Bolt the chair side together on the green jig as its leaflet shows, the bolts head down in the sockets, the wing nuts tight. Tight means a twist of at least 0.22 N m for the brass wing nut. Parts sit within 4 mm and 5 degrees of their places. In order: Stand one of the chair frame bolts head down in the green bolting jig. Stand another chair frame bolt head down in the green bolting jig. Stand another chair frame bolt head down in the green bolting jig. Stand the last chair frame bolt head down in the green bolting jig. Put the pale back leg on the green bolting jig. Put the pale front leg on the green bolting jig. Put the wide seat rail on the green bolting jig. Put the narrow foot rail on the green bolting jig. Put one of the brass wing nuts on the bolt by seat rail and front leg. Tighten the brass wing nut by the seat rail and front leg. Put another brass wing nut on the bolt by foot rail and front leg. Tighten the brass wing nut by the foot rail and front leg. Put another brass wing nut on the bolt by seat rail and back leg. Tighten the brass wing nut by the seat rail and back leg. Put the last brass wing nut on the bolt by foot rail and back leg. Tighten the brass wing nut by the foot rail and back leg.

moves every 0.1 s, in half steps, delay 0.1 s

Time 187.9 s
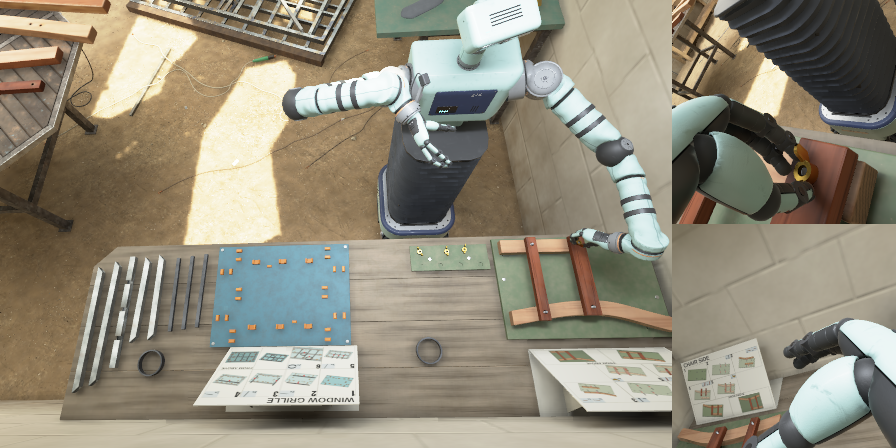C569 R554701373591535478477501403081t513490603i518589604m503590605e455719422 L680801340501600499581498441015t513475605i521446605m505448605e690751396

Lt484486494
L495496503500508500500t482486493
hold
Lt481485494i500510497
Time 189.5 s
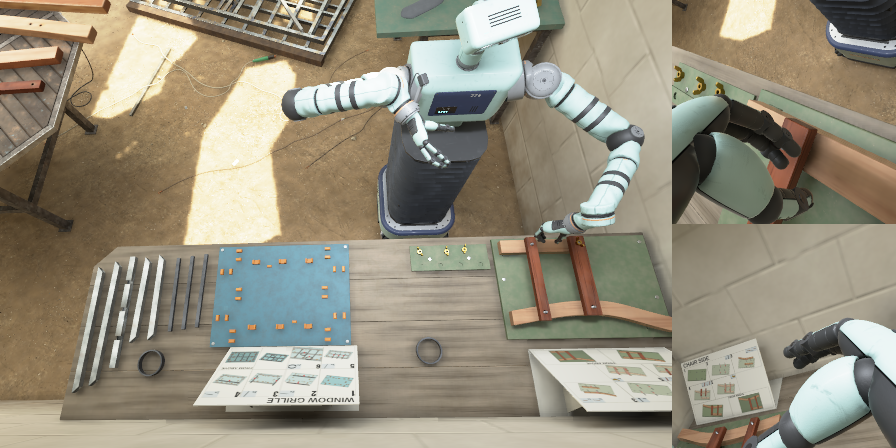C569 R554701373591534478477500403081t513490603i518589604m503590605e455719422 L650794341528592472589465472024t511479604i520442605m505442605e698750404

L396530478537510542500
L392528483530510518500
L386524495513514479500
L384520507506514477500
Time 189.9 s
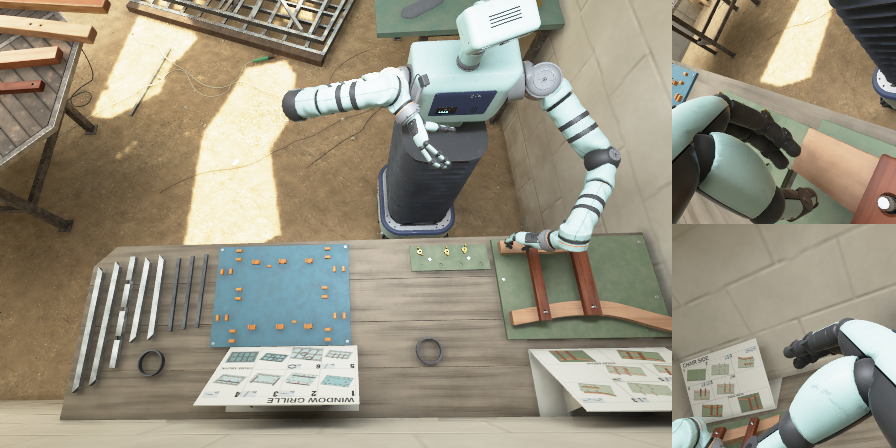C569 R554701372591535478476501403081t513490603i518589604m503590605e455719422 L626801337507599492592491462026t513480604i520442605m505442605e681757391

L386520514506508500500
L401522518506504515500
L420522519506500521500
L442518514506500521500
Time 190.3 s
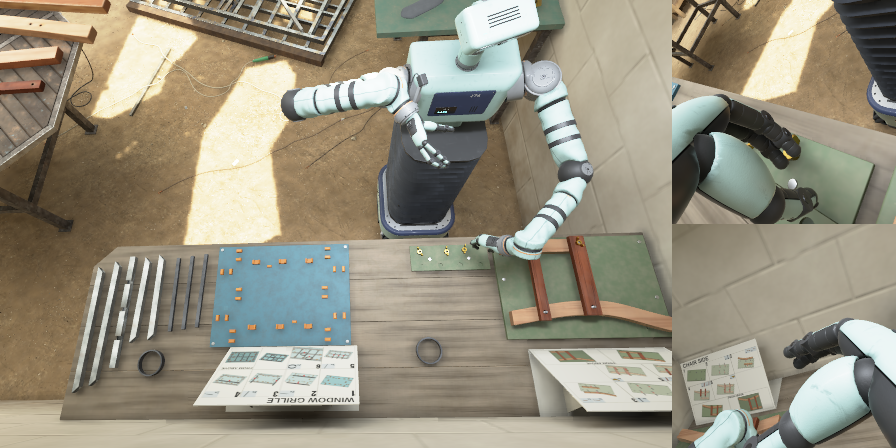C569 R553701373591534478476501403081t513490603i518589604m503590605e455719422 L601807339512599497588488454026t513480604i520442605m505442605e662759383

L463512509503500516500
L479504506
hold
hold
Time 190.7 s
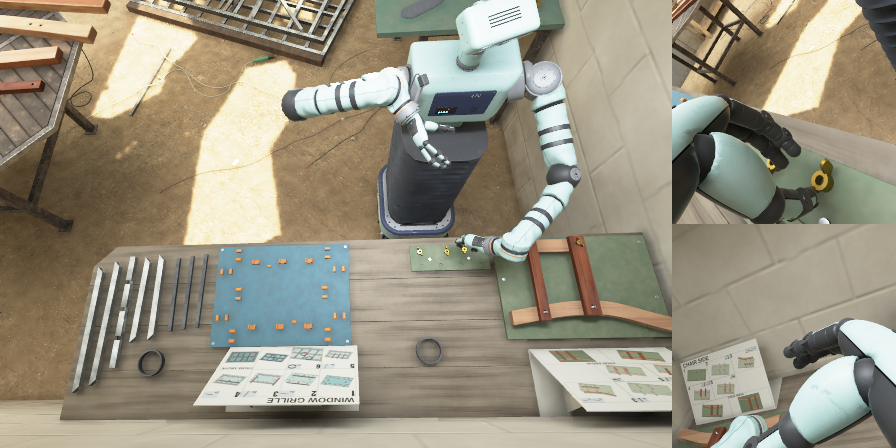C569 R554701372591534478477501403081t513490603i518589604m503590605e455719422 L591810341501600500589499454026t513480604i520442605m505442605e657764383

L503498503
hold
L501508504
L500520506499502502500
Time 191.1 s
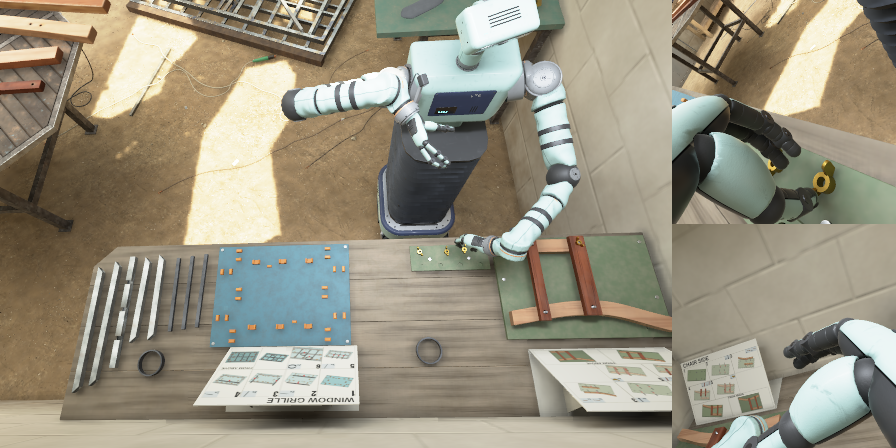C569 R554701372591534478477501403081t513490603i518589604m503590605e455719422 L591810341501600500589499454026t513480604i520442605m505442605e657764383

L500524506
L501520504500500500500
L501518503
L501516503
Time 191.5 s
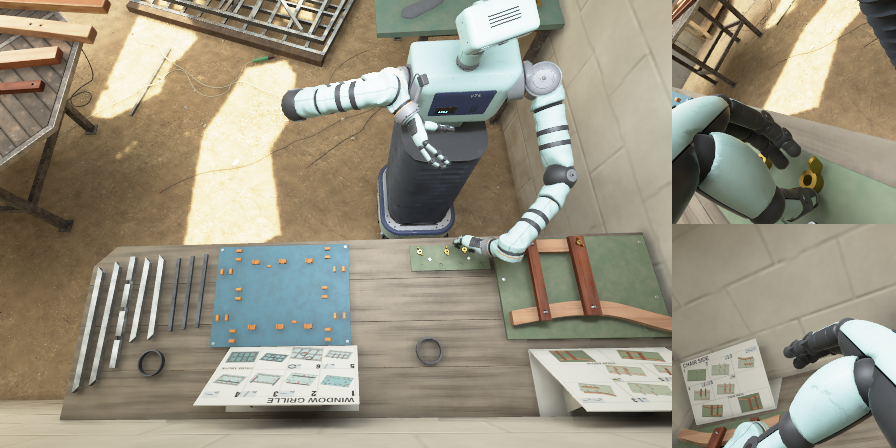C569 R554701372591534478477501403081t513490603i518589604m503590605e455719422 L591815341500600500589500454026t513480604i520442605m505442605e656767384

L501510503
hold
hold
hold
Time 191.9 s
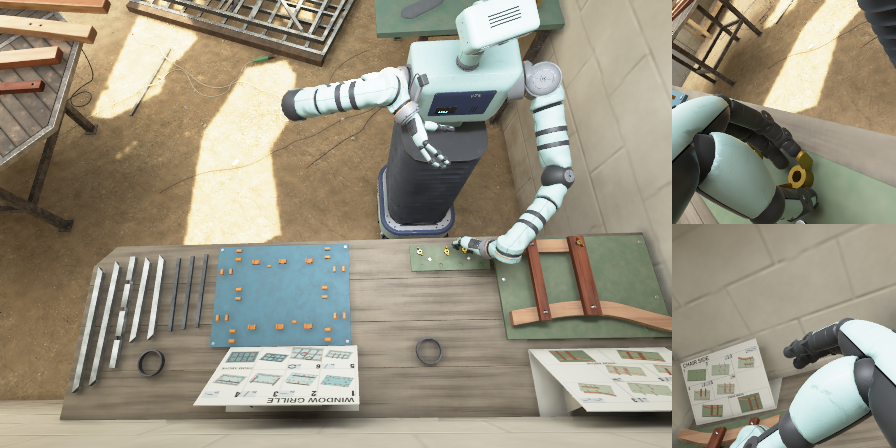C569 R554701372591534478477501403081t513490603i518589604m503590605e455719422 L590818342500600500589500454026t513480604i520442605m505442605e655768384

hold
hold
L504498501
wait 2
Lt500499500i500501500m500501500
Lt500496500i500505500m500505500
hold
